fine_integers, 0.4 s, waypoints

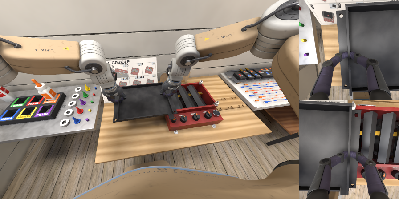R 472 -172 1013, 26 0 -96, 0 -100 1, 0, tips 0 -8 144, 0 7 145. L 471 112 1013, 26 -1 -97, 0 -100 1, 0, tips 0 7 145, 0 -8 146. Base. Camera 95 -6 1455, 63 -10 -77, -15 -99 0
47240,-17222,101330,31083,72,4161,0,0,-828,14436,0,669,14547,47100,11199,101299,31091,22,4118,0,0,741,14460,0,-752,14595,0,0,0

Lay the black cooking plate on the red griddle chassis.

47232,-17491,101464,31120,64,4163,0,0,2827,11542,0,-4290,9517,47089,10948,101501,31102,12,4120,0,0,-2943,11507,0,4442,9415,1442,-8849,16
